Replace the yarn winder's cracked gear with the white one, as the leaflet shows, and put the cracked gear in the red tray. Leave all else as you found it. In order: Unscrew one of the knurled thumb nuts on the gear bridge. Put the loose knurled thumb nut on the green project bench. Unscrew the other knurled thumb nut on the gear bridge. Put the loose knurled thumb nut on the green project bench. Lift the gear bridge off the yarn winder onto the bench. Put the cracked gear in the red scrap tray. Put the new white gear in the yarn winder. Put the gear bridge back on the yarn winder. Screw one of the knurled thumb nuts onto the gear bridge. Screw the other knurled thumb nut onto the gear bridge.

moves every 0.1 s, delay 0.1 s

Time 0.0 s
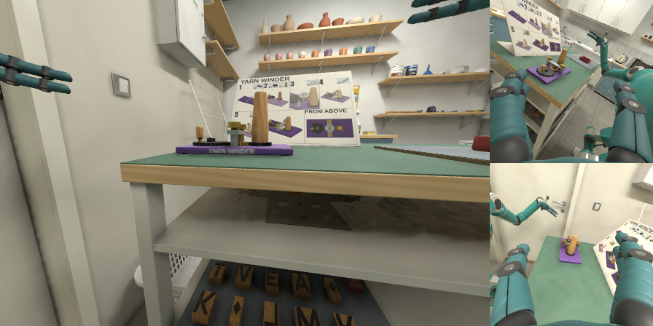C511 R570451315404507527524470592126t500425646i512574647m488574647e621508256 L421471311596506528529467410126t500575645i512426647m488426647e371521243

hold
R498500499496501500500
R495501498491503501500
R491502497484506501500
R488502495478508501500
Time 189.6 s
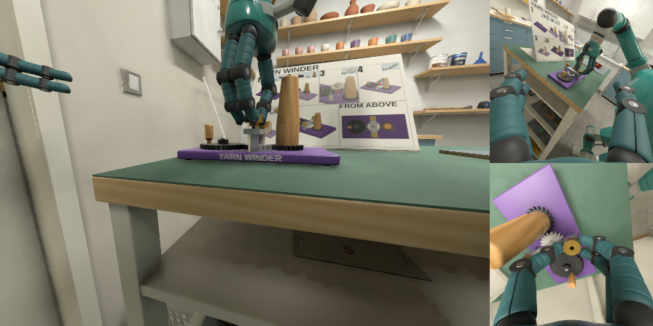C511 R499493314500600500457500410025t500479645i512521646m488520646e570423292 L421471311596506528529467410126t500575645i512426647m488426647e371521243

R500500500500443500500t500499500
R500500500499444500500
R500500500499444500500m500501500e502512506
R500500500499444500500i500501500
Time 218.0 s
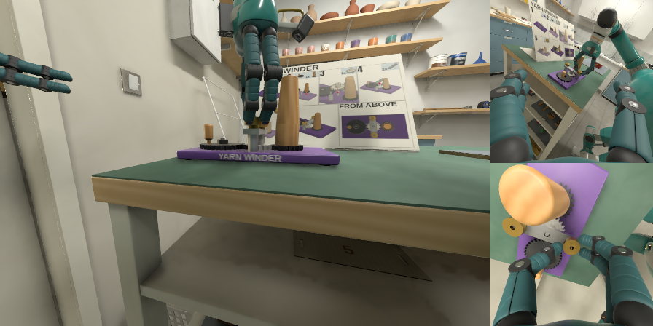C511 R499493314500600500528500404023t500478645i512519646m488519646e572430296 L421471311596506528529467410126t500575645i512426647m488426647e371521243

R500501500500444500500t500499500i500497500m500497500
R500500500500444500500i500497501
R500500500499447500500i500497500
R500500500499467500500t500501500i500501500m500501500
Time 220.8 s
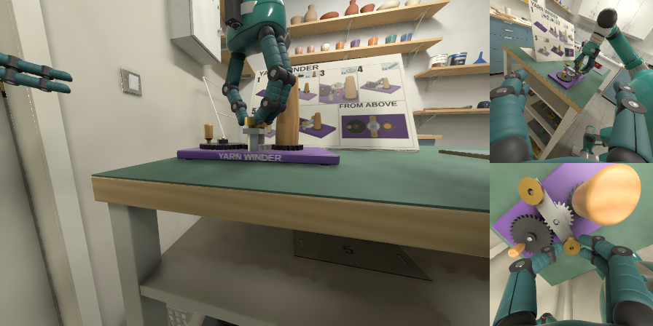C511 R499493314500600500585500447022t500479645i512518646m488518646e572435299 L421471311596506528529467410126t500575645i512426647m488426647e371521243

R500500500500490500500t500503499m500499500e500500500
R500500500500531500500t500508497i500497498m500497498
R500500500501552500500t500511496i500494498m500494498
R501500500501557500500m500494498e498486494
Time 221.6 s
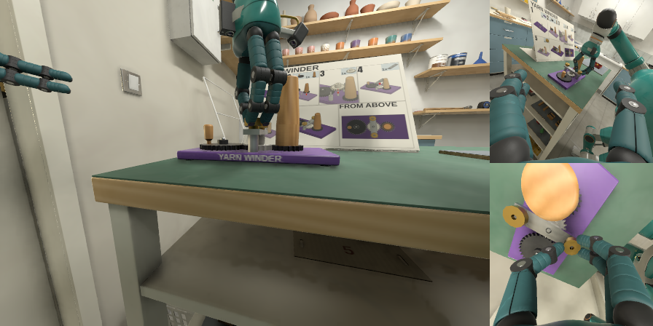C511 R499493314500600500525500403018t500481645i512516646m488517646e572430296 L421471311596506528529467410126t500575645i512426647m488426647e371521243

R500500500500557500500t500502500i500499500m500498500
R499499500501550500500t500499500i500502500m500500499
R498499501500510500500t500498500i500504500m500501499
R499500500500468500500
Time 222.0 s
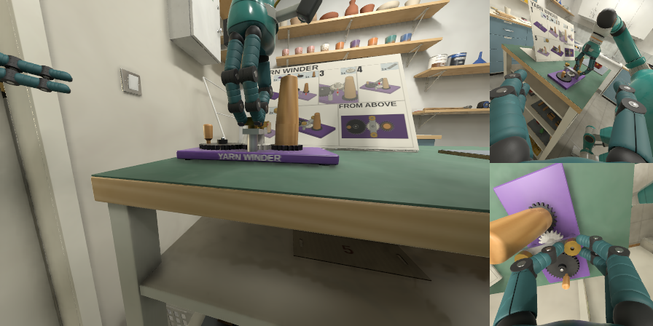C511 R500493314501600500448500415020t500480645i512516646m488519647e570424293 L421471311596506528529467410126t500575645i512426647m488426647e371521243

R500501500499448500500e504511506
R500500500499444500500
R499500500499443500500
R500500500500443500500
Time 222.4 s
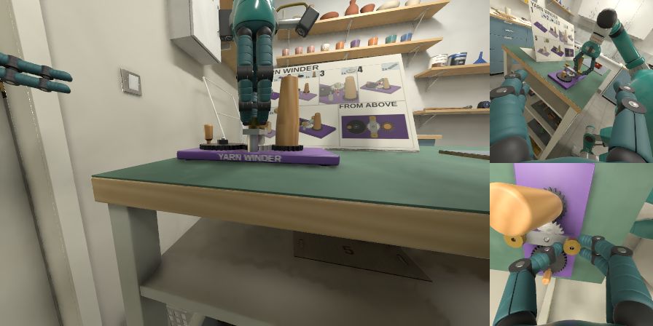C511 R499493314500600500507500400023t500479645i512518646m488519646e571429295 L421471311596506528529467410126t500575645i512426647m488426647e371521243

R500500500500444500500e502511505
R500500500499444500500t500499501i500498501m500498501
R500500500499444500500i500497501m500497501
R500501500499447500500t500499500m500497501
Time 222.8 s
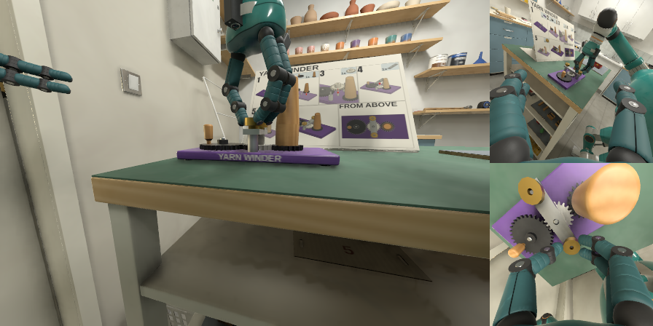C511 R499493314500600500585500447023t500478645i512518646m488519646e572436299 L421471311596506528529467410126t500575645i512426647m488426647e371521243

R500501500500466500500t500503499i500499500m500499500e500505502
R500500500500488500500t500508498i500497499m500497499
Rt500511497i500493498m500494498
Rt500511496i500492497m500493497
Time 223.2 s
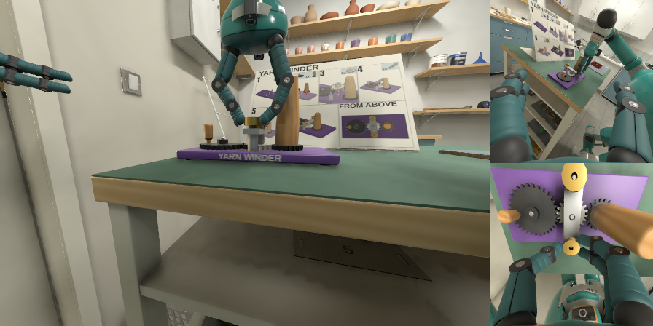C511 R499493314500600500599500485020t500480645i512516647m488517647e572437299 L421471311596506528529467410126t500575645i512426647m488426647e371521243

R500500500500504500500t500512496i500491497m500491497
R500499500501523500500t500513495i500490496m500490496
R501499500501544500500t500514495
R501499500501555500500t500514495i500490496m500489496e498486494
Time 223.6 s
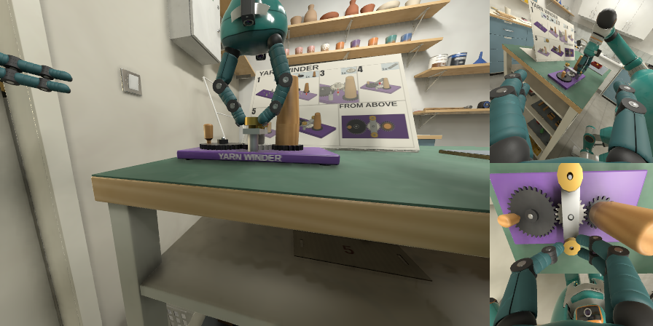C511 R499493314500600500596500471017t500481645i512515646m488516646e572436299 L421471311596506528529467410126t500575645i512426647m488426647e371521243

R500499499500554500500
R500499499500541500500
R499500499500485500500i500494497m500487495
R498500499500470500500
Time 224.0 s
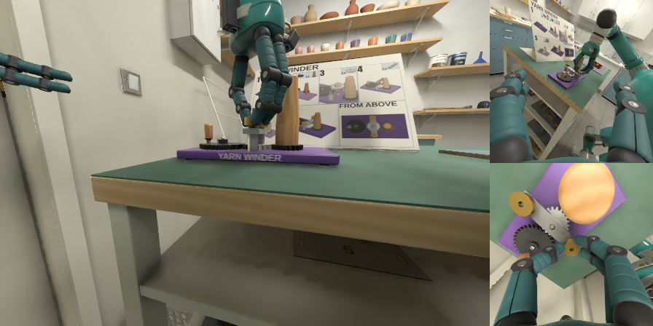C511 R500493314500600500553500415016t500481645i512511645m488517646e572432297 L421471311596506528529467410126t500575645i512426647m488426647e371521243

hold
hold
hold
R500500500500500500500
hold
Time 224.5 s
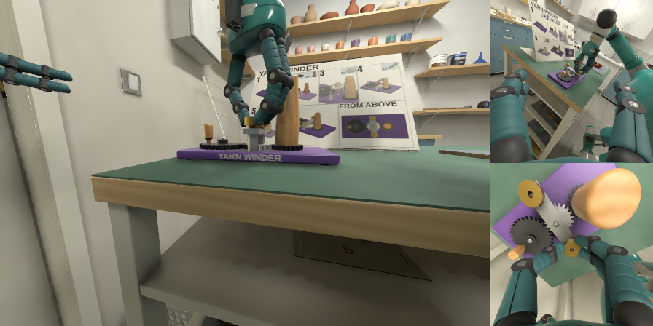C511 R500493314500600500572500431016t500481645i512513645m488517646e572434298 L421471311596506528529467410126t500575645i512426647m488426647e371521243

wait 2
R499500499t500510496i500496499m500490497
R498500498500498500500t500503499i500499500m500497499
Rt500499500i500501500m500501500
R499498498t500498500i500502500m500502500
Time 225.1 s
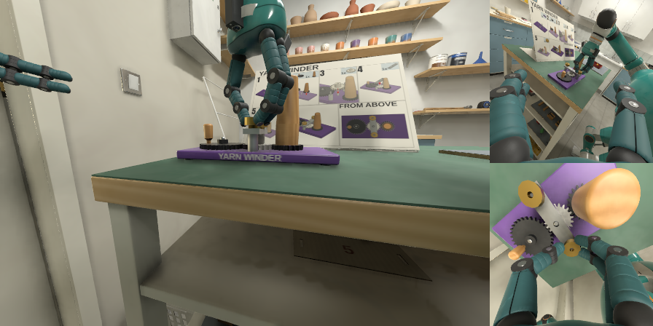C511 R500493314500600500572500431017t500481645i512513645m488518646e572434298 L421471311596506528529467410126t500575645i512426647m488426647e371521243

R499489499t500497500i500503500m500503500
R499477499t500501500i500500499m500500499
R500467500t500496500i500507500m500505500
R501461500t500487500i500516501m500513500
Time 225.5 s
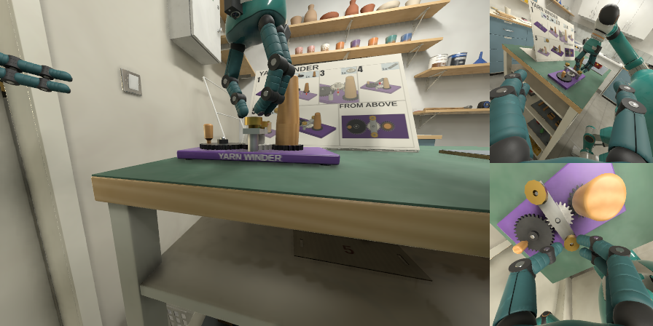C511 R499488314500600500573500431022t500478645i512515645m488520646e572432297 L421471311596506528529467410126t500575645i512426647m488426647e371521243

R502459497501500501500t500478500i500525501m500522500
R504460494503500502500i500521501
R505471492507500505500m500512500
R505484492512500508500t500496500i500506500e523489485
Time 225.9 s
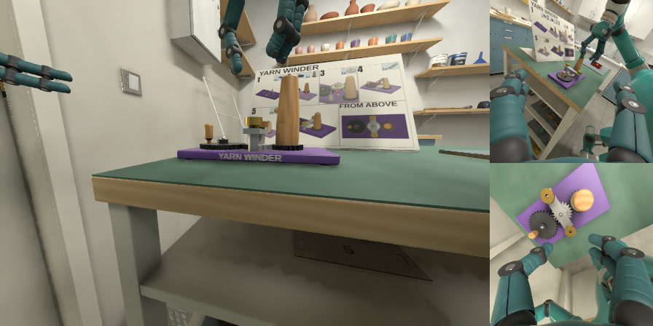C511 R500471312499600502573503432060t500460646i512537647m488538646e572425293 L421471311596506528529467410126t500575645i512426647m488426647e371521243

R506490492514500509500
R506491491514500509500
R506492490514500510500
R507492490514500510500
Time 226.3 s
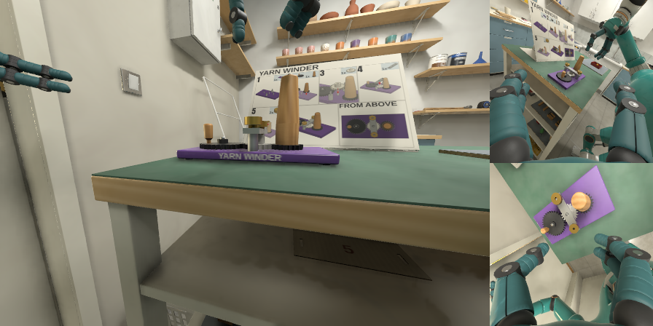C511 R502465309487597522571525434069t500456645i512542647m488543646e583421287 L421471311596506528528467410126t500575645i512426647m488426647e371521243

R507492490514500509500
R506493490512499508500
R504494493509499506500e516506494
R503496496506500504500e510507499
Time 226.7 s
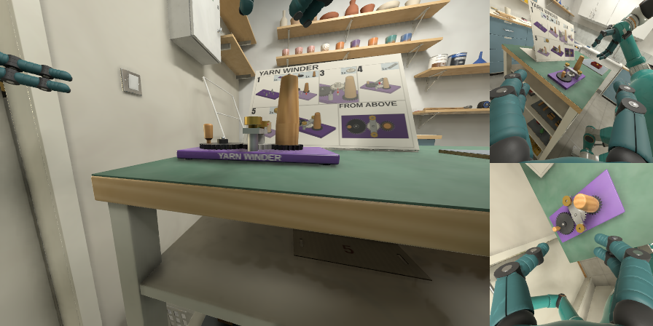C511 R505461305473586542566549443069t500456645i512542647m488543646e595422280 L421471311596506528528467410126t500575645i512426647m488426647e371521243

Re505505500
R501500499501500501500
hold
R500500500
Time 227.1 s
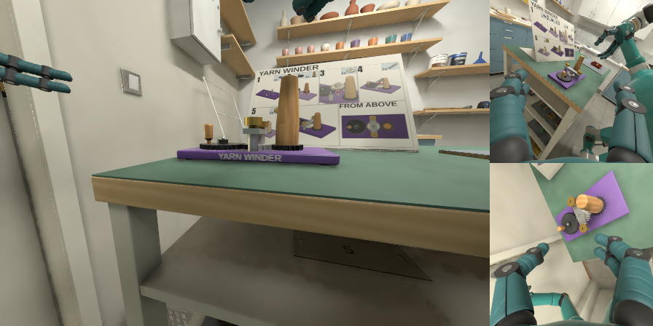C511 R506461304471584546564553445069t500456645i512542647m488543646e596423279 L421471311596506528529467410126t500575645i512426647m488426647e371521243

hold
hold
hold
hold
